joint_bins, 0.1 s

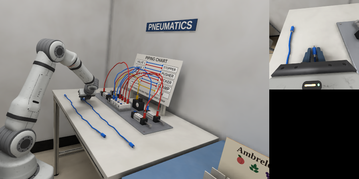R joints 1 20 108 66 44 74, 636 135 836, 40 63 -67, 85 -53 0, 20. Torso joints 253. Base. Camera -343 -658 1240, 90 37 -24, 40 -91 11

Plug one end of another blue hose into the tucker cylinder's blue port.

128 128 128 128 128 128 0 128 128 128 128
